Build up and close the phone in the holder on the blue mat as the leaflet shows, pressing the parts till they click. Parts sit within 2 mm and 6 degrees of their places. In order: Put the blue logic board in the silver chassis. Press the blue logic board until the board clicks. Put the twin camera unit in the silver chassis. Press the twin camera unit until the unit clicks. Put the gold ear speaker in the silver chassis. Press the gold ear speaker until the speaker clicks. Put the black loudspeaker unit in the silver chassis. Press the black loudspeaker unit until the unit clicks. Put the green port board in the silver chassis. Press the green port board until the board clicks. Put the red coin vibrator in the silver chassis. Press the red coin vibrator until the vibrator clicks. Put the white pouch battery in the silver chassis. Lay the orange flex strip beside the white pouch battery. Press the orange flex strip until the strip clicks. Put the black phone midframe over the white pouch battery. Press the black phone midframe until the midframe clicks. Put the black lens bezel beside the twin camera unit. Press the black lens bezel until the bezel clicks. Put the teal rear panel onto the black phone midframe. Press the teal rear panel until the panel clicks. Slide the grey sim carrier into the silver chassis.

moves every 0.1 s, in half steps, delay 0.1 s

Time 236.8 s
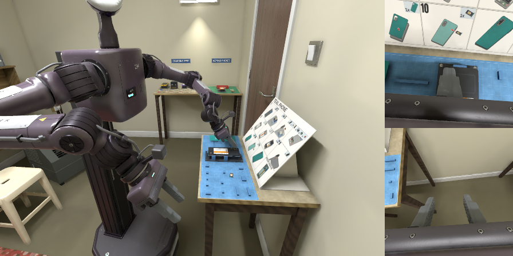C525 R492598334564576494490500400050e373540328 L554625455563577495493500400000e500555535

L494520503
L494518503
L493522503
hold
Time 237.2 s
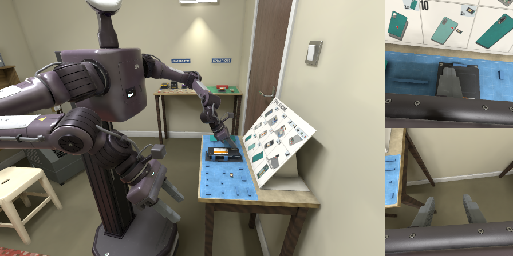C525 R491598334564576494490500400050e373540328 L554627455564577495493499400000e499555535

hold
hold
hold
L498504502
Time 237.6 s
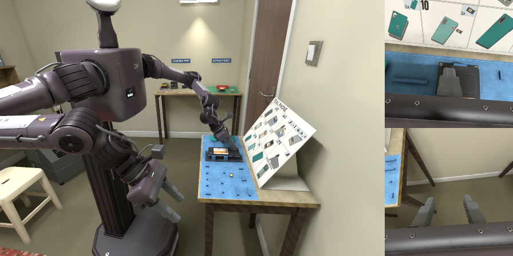C525 R491598334564576494490500400050e373540328 L554627455565576495493499400000e499555535

L501488504
L497476515
L486472533500500500540
L472478556500500498540
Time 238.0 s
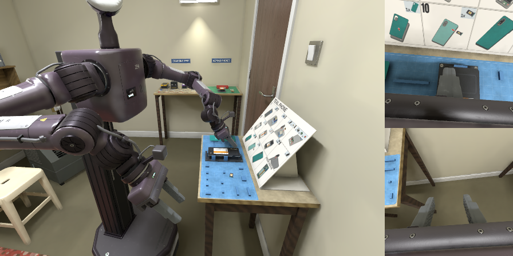C525 R492599333564577494490500400050e373540328 L554625456563577495493500400000e499555536

L466486576500500498540
L462494591500500500540
L459500597500500500540
L459504597500500500540
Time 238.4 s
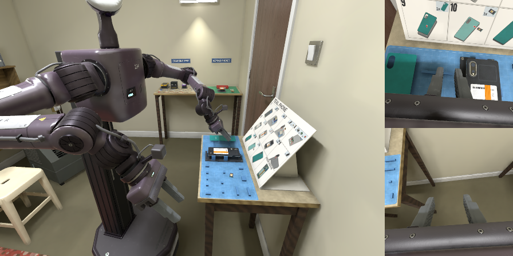C525 R492598334564576494490500400050e373540328 L547622472564577495493500400026e491550551

L463508593500500500538
L471510581500500498500
L478512565
L491514547
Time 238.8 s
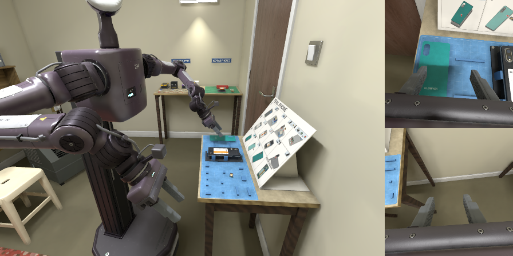C525 R492598334564576494490500400050e373540328 L540623490564577495493500400077e473541567

L499516529
L501510514
hold
L498500502
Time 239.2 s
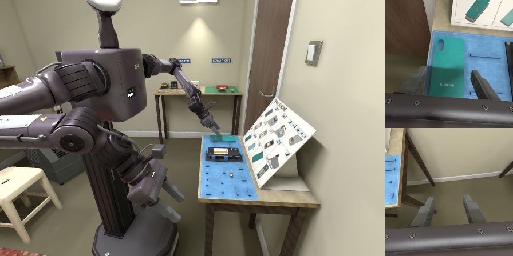C525 R492598334564577494490500400050e373540328 L539626499564576495493500400079e468539570

hold
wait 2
L498500498
hold
hold
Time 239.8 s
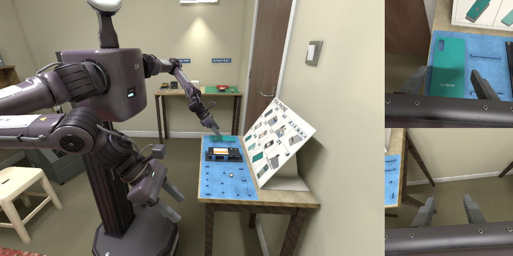C525 R492598334564576494490500400050e373540328 L539626499564576495493500400079e468539570

L498500500
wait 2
L510514500
L522528500
L526530499
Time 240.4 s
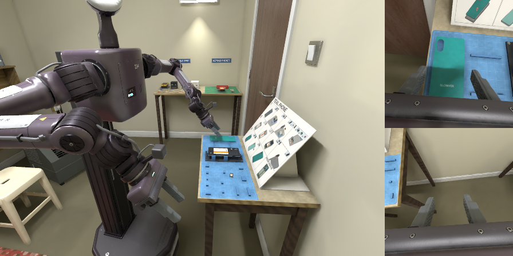C525 R492598334564576494490500400050e373540328 L540628498564576495493500400079e469540569

L524528499
L518522499
L510514500
L504506501
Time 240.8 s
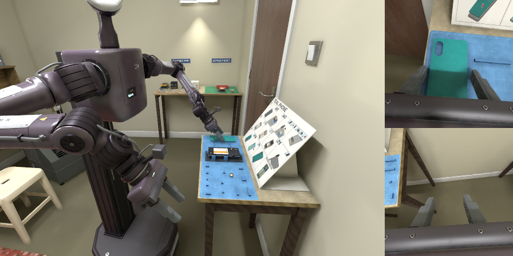C525 R492598334564577494490500400050e373540328 L545634498564576495493500400079e473543567

L500500502
hold
L498498500500500498497
hold
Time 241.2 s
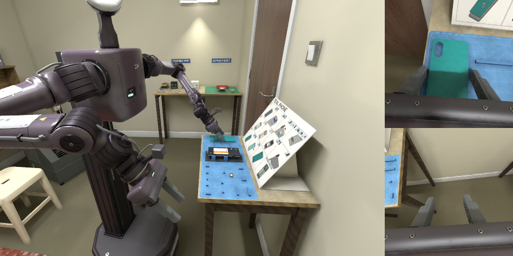C525 R492598334564576494490500400050e373540328 L546635498565576495493500400079e473544566

hold
hold
L500498500500500500497
hold
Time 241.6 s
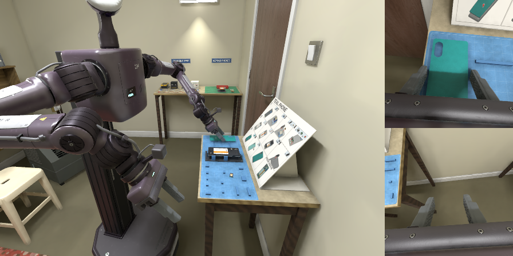C525 R492598334564576494490500400050e373540328 L546635498565576495493500400073e473544566

L498498500500500500497
L498500502
L498500502500500500497
hold
hold
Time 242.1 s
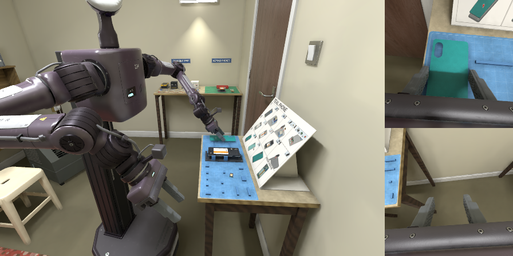C525 R492598334564576494490500400050e373540328 L546635498565576495493500400070e473544566

hold
L497490494
L497478484
L496472466
L492472449e532506478
L490472429
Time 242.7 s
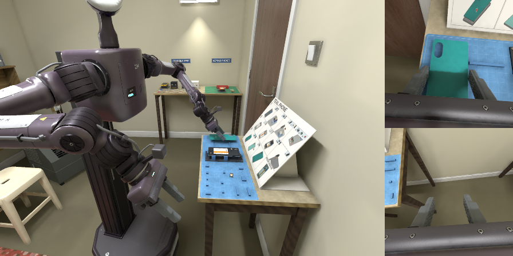C525 R492598334564576494490500400050e373540328 L546631494565576495493500400070e474544565

L490474414
L488478407
L488482407
L487486411
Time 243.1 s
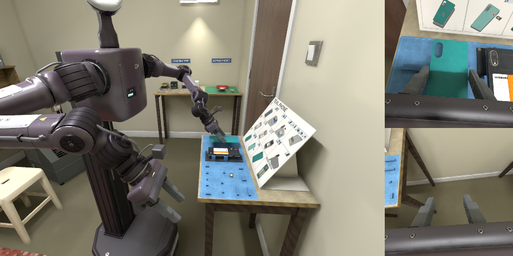C525 R492598334564577494490500400050e373540328 L544626476565576495492500400070e486549555

L488490415
L490494427
L491498441e528528434
L492504459
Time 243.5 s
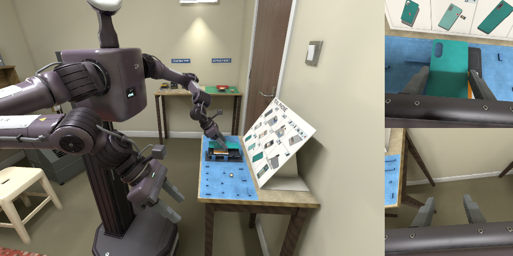C525 R492599334564577494490500400050e373540328 L541624457565576495493500400070e495560538

L495506474
L496506491
hold
hold
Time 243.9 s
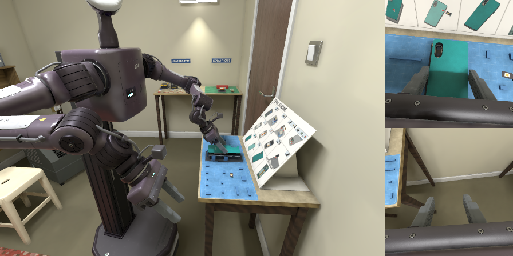C525 R492599334564576494490500400050e373540328 L540625450565576495493500400070e498562531

hold
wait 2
L500496502
L501496504
hold
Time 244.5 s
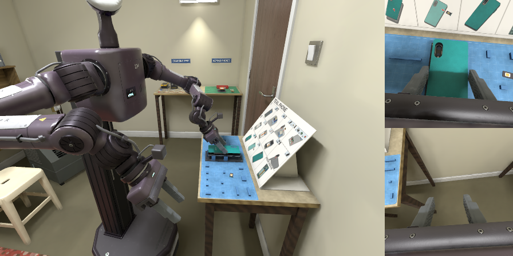C525 R492598334564576494490500400050e373540328 L541625450565576495493500400070e498562531

hold
hold
L498506502
L498512502
L498512502
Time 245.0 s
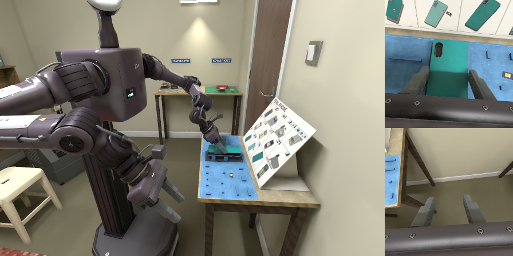C525 R492598334564576494490500400050e373540328 L541625450565576495492500400070e498562531

L498508502500500498507
L498504502
L498500502
hold
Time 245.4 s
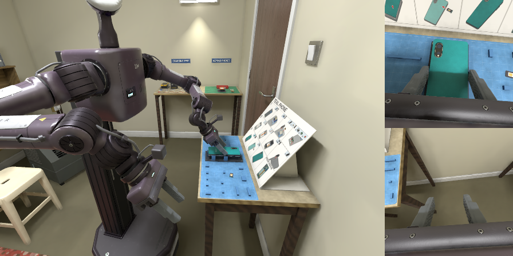C525 R492598334564576494490500400050e373540328 L541627450565576495493500400070e498562532

hold
hold
hold
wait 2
L496492501
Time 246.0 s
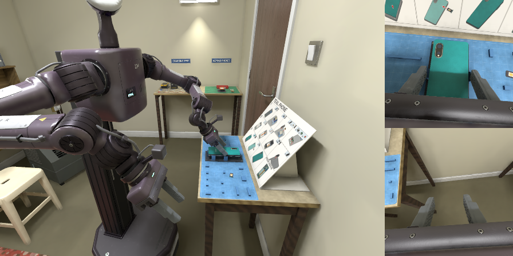C525 R492598334564576494490500400050e373540328 L541628451565576495493500400077e498562532

L496484503500500500469
L498488502
hold
hold
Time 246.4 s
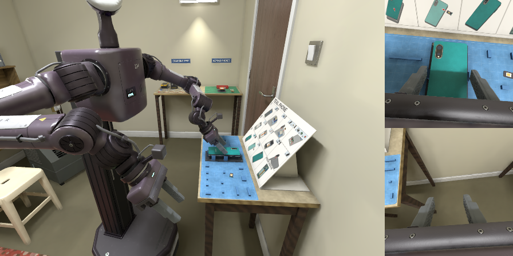C525 R492598334564576494490500400050e373540328 L540626450565576495493500400069e498562532

hold
hold
L498500502
L496510503
L494518503
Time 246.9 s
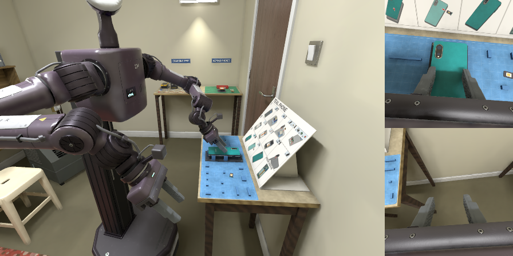C525 R492598334564576494490500400050e373540328 L540626450565576495493500400046e498562531

L494518503
L493524503
L491528504
L491532504
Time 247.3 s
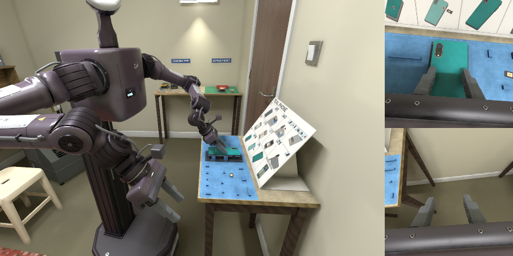C525 R491598334564576494490500400050e373540328 L540627450567574495493500400046e498562532

L491534504
L491534504501502508500
hold
hold
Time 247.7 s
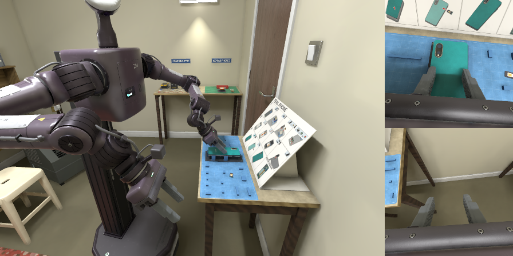C525 R491598334564576494490500400050e373540328 L540627450568573495493500400046e498561532

R509502513500494500473 L496508503
R517506525500488500500 L503488504
R526510540500480500500 L503470507
R530512553500474498500 L499456516500502502504
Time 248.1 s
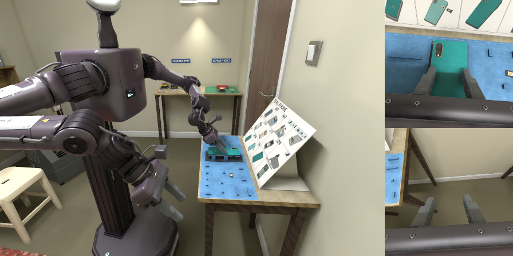C525 R494600336564577497495500400050e375539327 L541627451566575495492500400046e498562532

R535518565500468498500 L493454536500506502500
R540520570500464498500 L492454554500508500500
R544520571500464498500 L493454571500510500500
R544522571500464500500 L493458581500512500500
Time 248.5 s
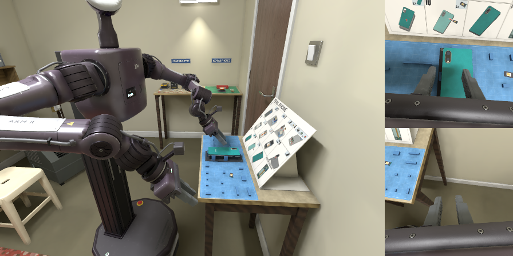C525 R502604349564576512518500402023e387534321 L540617458565576493489501401049e495559539

R542522571500464500500 L493462589498512500500
R542522571500464498500 L491466591498512500500
R542522569500464498500 L491468591500512500500
R542522569502464500500 L491472591500512502500
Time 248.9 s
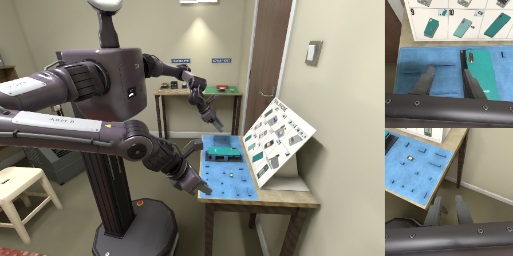C525 R512609364558576529544500410023e406529317 L539609476564576487480500402050e480545561

R544522569502464500500 L491474591500512502500
R541524567500464498500 L491474591500512500500
R541524567500464498500 L493476589500510500500
R541522567500464500500 L492480585500510500500
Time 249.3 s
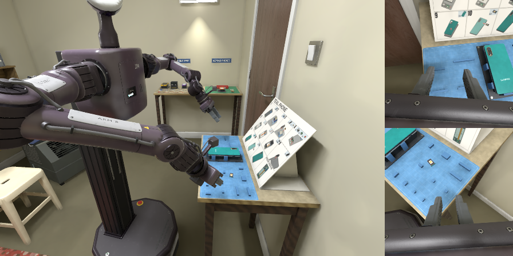C525 R522615380548576544568500426023e427528319 L537603496562576481471500404050e457530574

R541524567500464500500 L491486573500510500500e428464508
R539526566500464498500e593504548 L493488560500508500500e445478502
R539526564502464498500 L496490544e465480500
R536524562502466500500 L495494529500502500500
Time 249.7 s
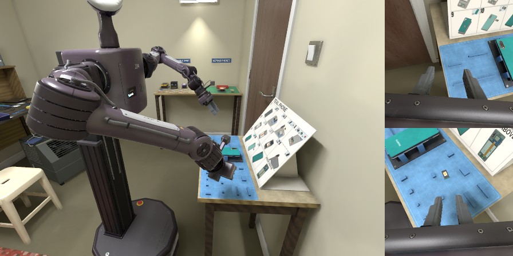C525 R532621395534576556585500448023e448529328 L536599512560576477464500407050e441520576

R530522553500472500500 L497496515
R525518544500476498500 L497498505
R516516532500482498500
R508512521500488500500
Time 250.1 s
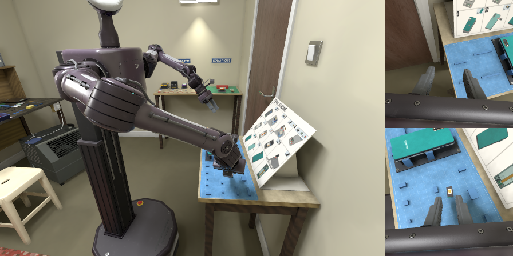C525 R539626407521575563595500469023e463532339 L536599517560576476463500407050e437518576

R501506508
hold
hold
hold
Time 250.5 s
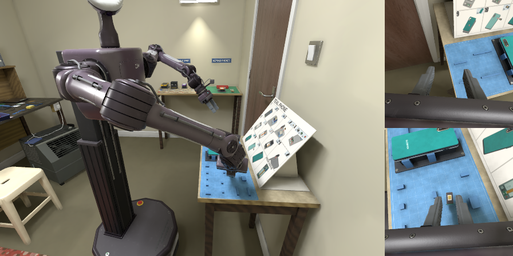C525 R541628410517575564597500474023e466533343 L536598517560576476463500407050e437518576

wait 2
R497498496
R497500494 L497500496
R497500494
hold
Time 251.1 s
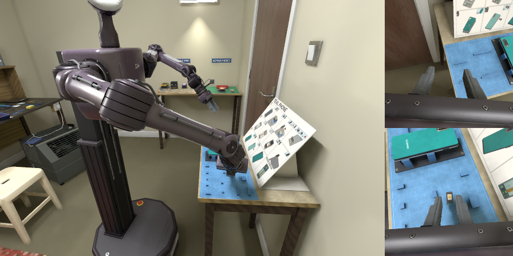C525 R541628410517575564597500474023e466533343 L536599517560576476463500407050e437518576

hold
R502512510
R504526524
R505532528 L498498498
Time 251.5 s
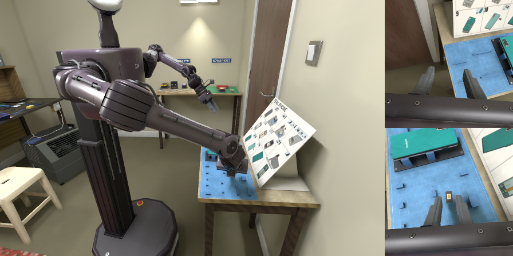C525 R541629410517575564597500474023e467534343 L535599516560576476463500407050e438518576

R504530524498500500500
R503522518
R500514512
R499506506
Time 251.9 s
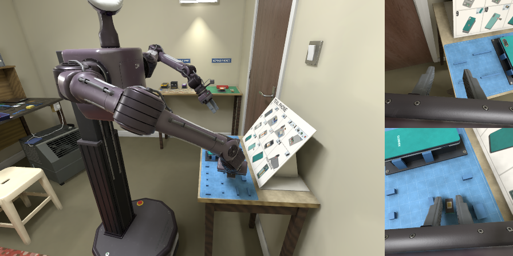C525 R542635416517576563597500474023e470538348 L536599516560577476463500407050e438518576

hold
R498500500
R498500500500500500496
hold
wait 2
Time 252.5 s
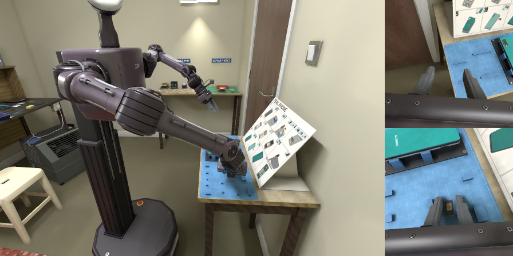C525 R543636417517576563597500474023e471539349 L535599516560576476463500407050e438518576

hold
R498500500502500498496
hold
R498500498500500500496
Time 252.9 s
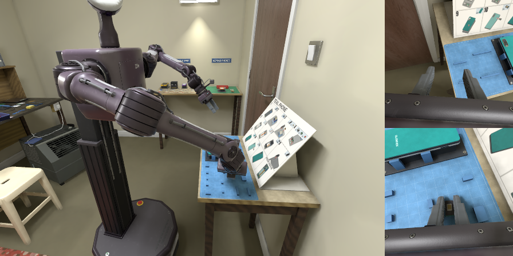C525 R543636417517575563597499474015e470539349 L535599516560576476463500407050e438518576

hold
R498500498500500500496
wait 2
R496490499500498500500
R492480501500496500500
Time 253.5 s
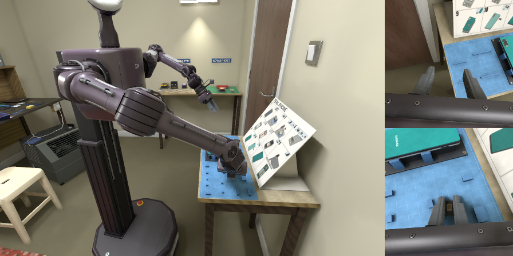C525 R543636417517575563597500474014e470539349 L535599516560576476463500407050e438518576

R485470507500490500500
R476466511500484500500
R470476516500482500500
R467492519500482500500
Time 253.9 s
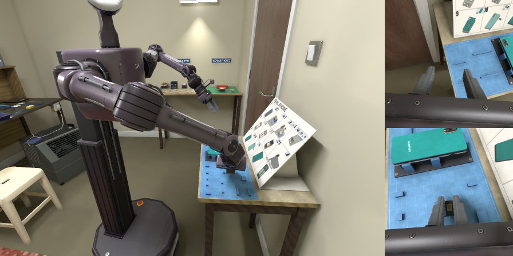C525 R540631418512576564598500481014e470535348 L536599516560576476463500407050e438518576

R474506513500486500500
R485510507502490500500
hold
R498502498
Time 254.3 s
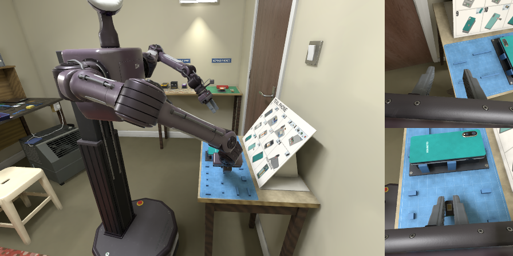C525 R535631421506576565600500491014e471534349 L535599516560576476463500407050e438518576

hold
hold
R496506499
R496512499
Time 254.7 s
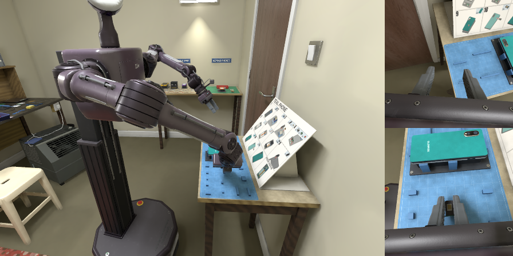C525 R535632421505575566600500493014e471534349 L535599516560576476463500407050e438518576

R498514498
R498508498500500498510
R498504498500500498507
R498500498500500500500
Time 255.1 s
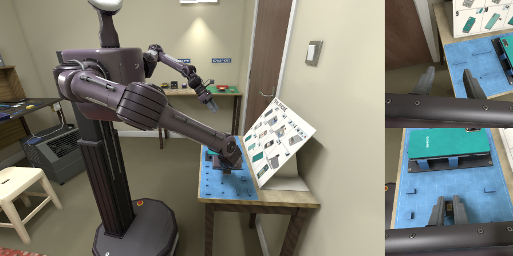C525 R535634421505575566600499493014e471536350 L536599516560577476463500407050e438518576

hold
hold
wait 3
R498500490498500500504
R497500484
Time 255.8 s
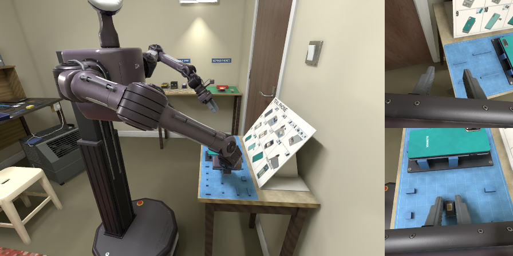C525 R535634421505575566600499493021e471536350 L536599516560576476463500407050e438518576

R497500484498500500500
R497500486498500500500
R498498490
R497498496
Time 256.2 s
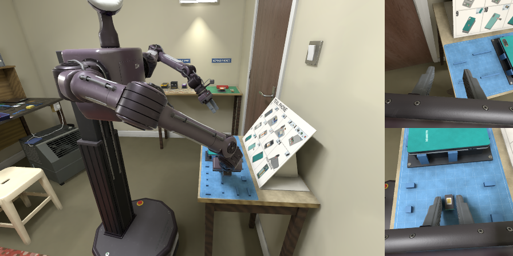C525 R534635418505576564600500493025e471536349 L536599516560576476463500407050e438518576

hold
R498498500500500500496
hold
R498498498
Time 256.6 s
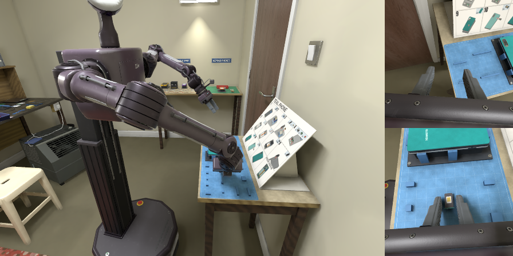C525 R534635418505577564600500493025e471535349 L536599516560576476463500407050e438518576

R498498498500500500496
hold
R498500498500500498496
hold
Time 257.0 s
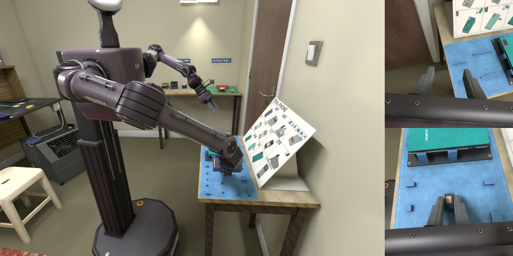C525 R534635418505577564600500493015e471535349 L536599516560576476463500407050e438518576

R498500498500500500496
hold
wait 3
R498490502
R503478506
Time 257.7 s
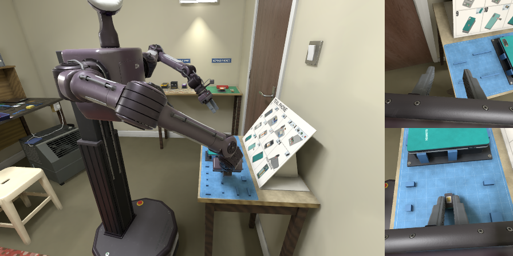C525 R534635418505577564600500493014e471535349 L535599516560576476463500407050e438518576

R516470517
R526470532
R538476542
R544486549
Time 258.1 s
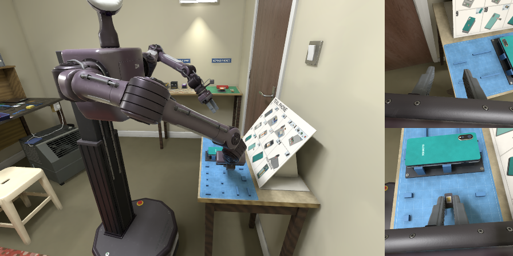C525 R539629423505577564600500493014e473533352 L535599516560576476463500407050e438518576

R540494547
R530500541
R518502531
R508504521
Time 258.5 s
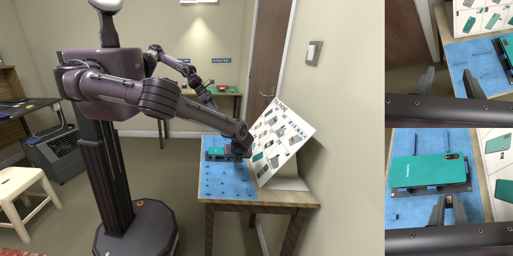C525 R548628433505577564600500493014e479535363 L536599516560577476463500407050e438518576

R502502510
hold
hold
hold
R498500502
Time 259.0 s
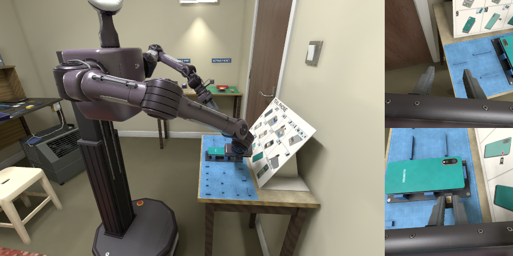C525 R549629435505577564600500493014e480537366 L536599516560576476463500407050e438518576

R499500506500502500500
R497498507
R497498505
hold
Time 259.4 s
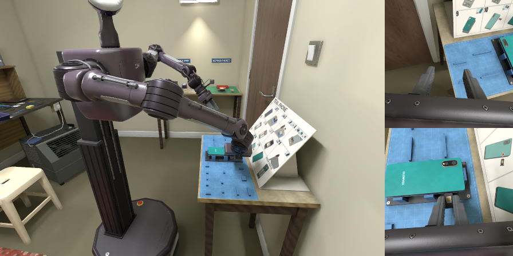C525 R549629437505577564600500492014e480537366 L536599516560576476463500407050e438518576

R498500500
R498502498
R498502498
R498498500
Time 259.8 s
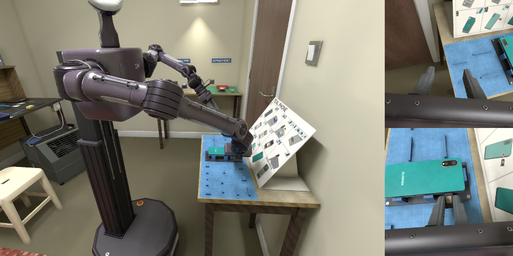C525 R549630437505577564600500492014e480537367 L536599516560576476463500407050e438518576

R496496501
R496494501
hold
hold
